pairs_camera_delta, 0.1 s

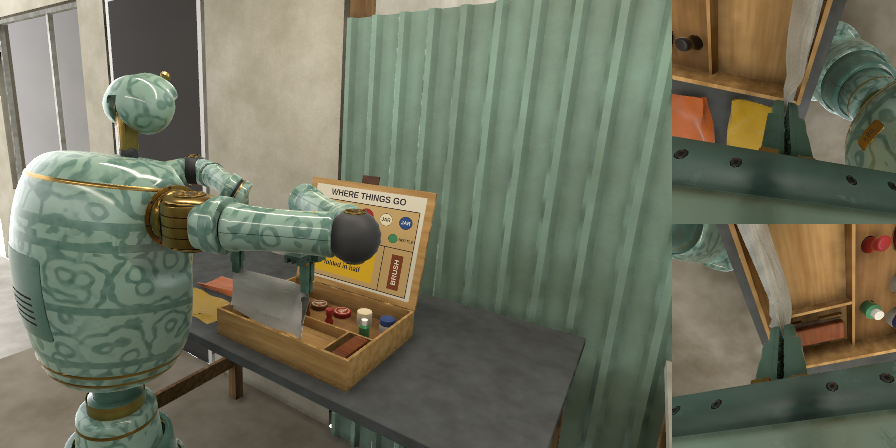R -71 154 1070, -3 97 24, 59 -18 79, 3. L -266 117 1196, -4 97 24, -59 18 -79, 3. Base. Camera 599, 4 -97 -23

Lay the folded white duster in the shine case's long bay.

R: position x=+0 y=+19 z=-1 rotation rx=+0.0 ry=-0.4 rz=-0.1 grip=+2 | L: position x=-2 y=+20 z=-4 rotation rx=+0.3 ry=-0.4 rz=-0.3 grip=-3
